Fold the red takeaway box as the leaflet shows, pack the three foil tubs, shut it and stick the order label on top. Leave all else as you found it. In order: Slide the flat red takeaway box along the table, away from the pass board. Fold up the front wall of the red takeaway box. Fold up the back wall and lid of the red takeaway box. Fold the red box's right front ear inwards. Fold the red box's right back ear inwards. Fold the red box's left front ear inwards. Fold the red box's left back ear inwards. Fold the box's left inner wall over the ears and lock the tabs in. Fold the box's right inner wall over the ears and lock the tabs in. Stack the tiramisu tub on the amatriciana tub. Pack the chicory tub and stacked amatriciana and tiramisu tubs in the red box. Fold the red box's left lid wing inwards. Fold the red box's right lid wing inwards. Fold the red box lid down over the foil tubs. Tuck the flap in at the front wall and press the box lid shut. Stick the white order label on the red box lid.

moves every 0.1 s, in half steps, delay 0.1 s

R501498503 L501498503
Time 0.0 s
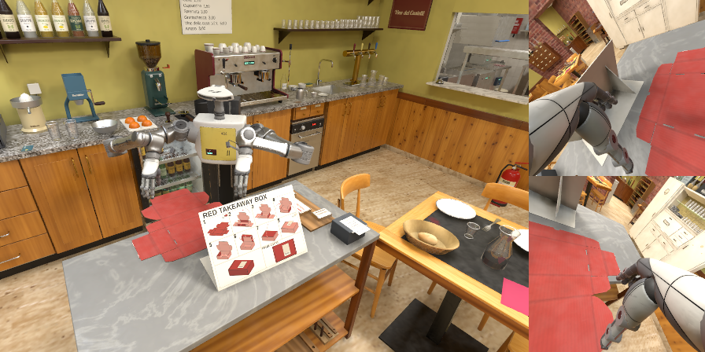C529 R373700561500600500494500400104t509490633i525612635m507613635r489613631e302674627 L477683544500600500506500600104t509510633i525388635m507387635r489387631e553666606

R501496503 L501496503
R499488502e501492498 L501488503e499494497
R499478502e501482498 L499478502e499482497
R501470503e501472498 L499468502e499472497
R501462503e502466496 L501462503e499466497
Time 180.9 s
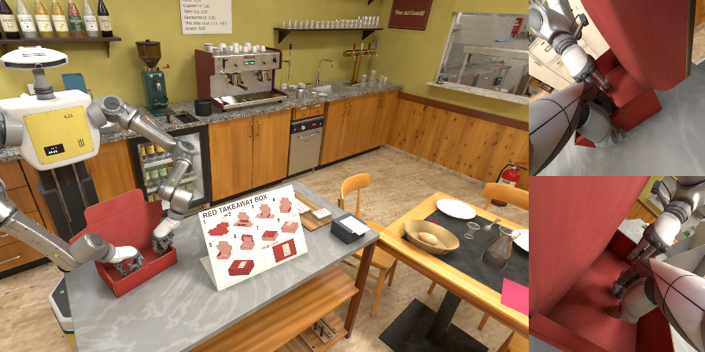C529 R376728460501600501568499573019t516534635i526570635m507570635r489543572e296621433 L403725488503600503568495573010t516464633i524438632m507439631r489454557e404662588

R494390499t500497500 L496402507495500504500t498513501i501484503m500486503r500502507e523456512
R486394488502502501500 L506390519497498505500t498514501i501483503m500484503r500502507
R477404475503506504500 L517398533501494507500t498512500i501484501m500485502r500501506
R464418457504508505500 L528410550503492508500t499508500r500501506
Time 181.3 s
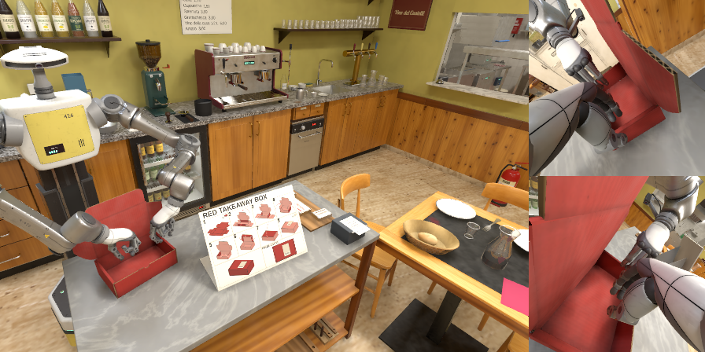C529 R376706460502600501569498573021t516532634i526570635m507570635r489543572e292602430 L403707490501600501568499573037t514476634i525422635m507424634r489456564e409653592

R451428446504510505500 L533414559507490508500i500496500r500500505
R443432440504512506500 L530410556507490508500
R442434437504512506500 L523402543506488510500i500502500r500500502
R443434440505510507500e440468485 L514396525508486511500
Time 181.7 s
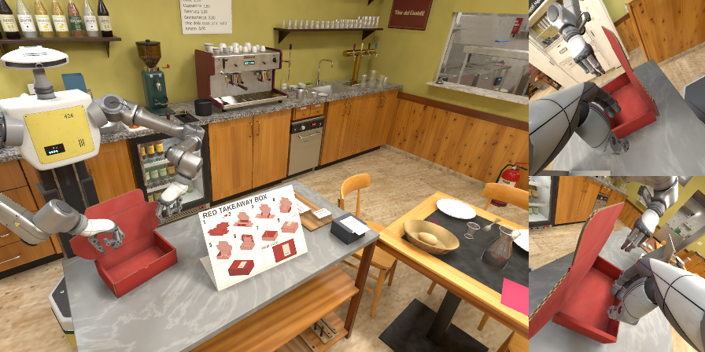C529 R366689449499600504574498567021t515532635i526570635m507570635r489543572e280587426 L410688501496600504563500578054t513484634i525413635m507414635r489457570e413643602

R444430442505510507500e432478483 L505392507508486511500
R448424449505512507500e431482485 L497390492506486510500
R455416457507512508500e439480491 L494390486507486508500
R460406468509510509500e452474498 L494388486507486508500
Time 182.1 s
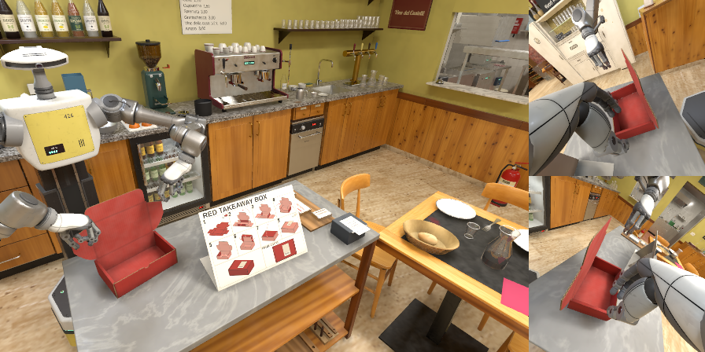C529 R355674437496600508579499561021t515532635i526570635m507570635r489543572e265580423 L411666504488599508554500584054t513484634i525414635m507414635r489457571e416632604

R466402478511508510500e459474501 L494402490504486509500
R470398485511508510500 L496444495502492505500
R474412489510508507500
R487448495 L499500502
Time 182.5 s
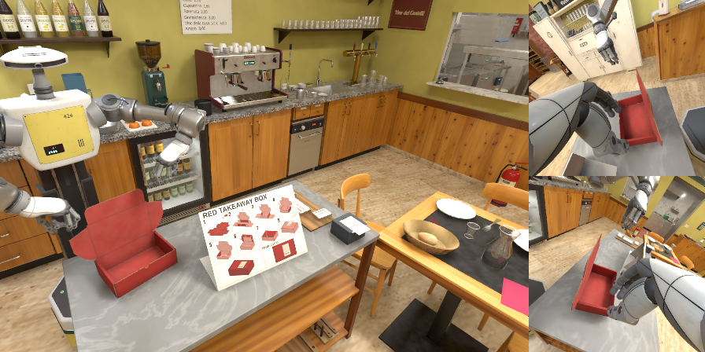C529 R347653432491598515583499555021t515532635i526570635m507570635r489543572e253573424 L410646501482598510547500588054t513484634i525414635m507414635r489457571e418622600

hold
R500500500501500503500
hold
hold
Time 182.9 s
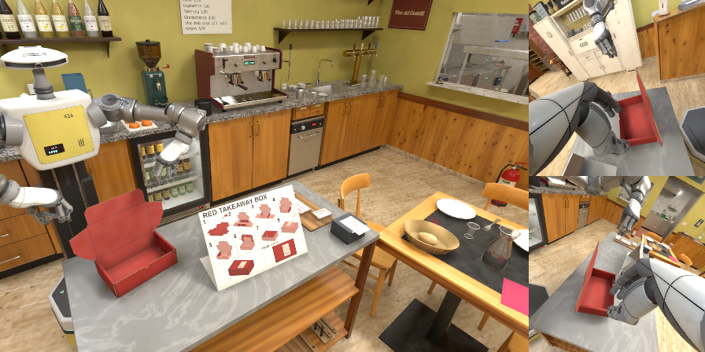C529 R345647431490598518585499553021t515532635i526570635m507570635r489543572e251570424 L410647501482598510547500588054t513484634i525414635m507414635r489457571e418622600

hold
hold
R496498503 L496498503
R498498504 L495498504
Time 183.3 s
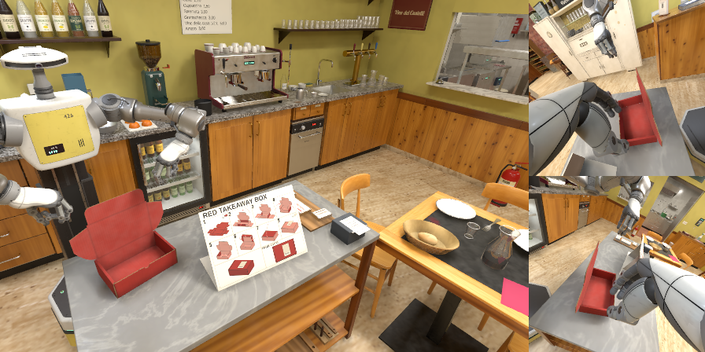C529 R345647431489598518585500553021t515532635i526570635m507570635r489543572e251570425 L410647501482598510547500588054t513484634i525414635m507414635r489457571e418622600

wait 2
L497498501
hold
Lt500501500i500498500
Lt499507501i500491502m500495501r500501506
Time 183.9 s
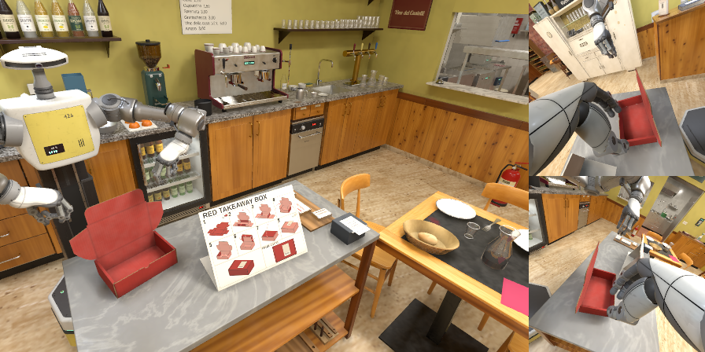C529 R345647432489598518585500553021t515532635i526570635m507570635r489543572e251570425 L410646501482598510547500588054t513484634i525414635m507414635r489457571e418622600

Lt497516501i500486502m500486501r499500527
Lt497520500i499479500m500478501r498471553
Lt497519498i499486499m500479499r499441552
Li499490498r500433529
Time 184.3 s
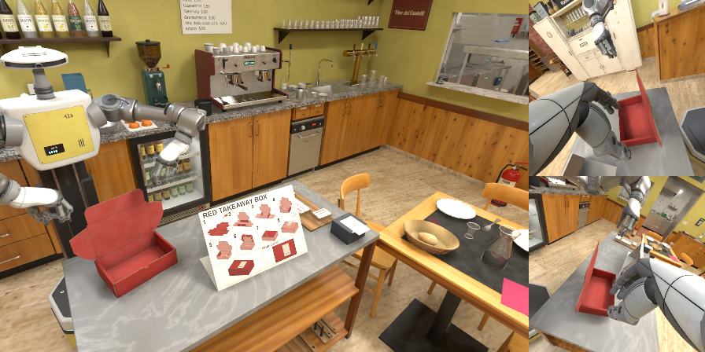C529 R345647432489598518585500553021t515532635i526570635m507570635r489543572e251570425 L410646501482598510547500588084t510499635i525398637m507401637r488455603e418622600

Li500496499r501463506
Lr501483498
Lr501493499
Rt500498500i500503501
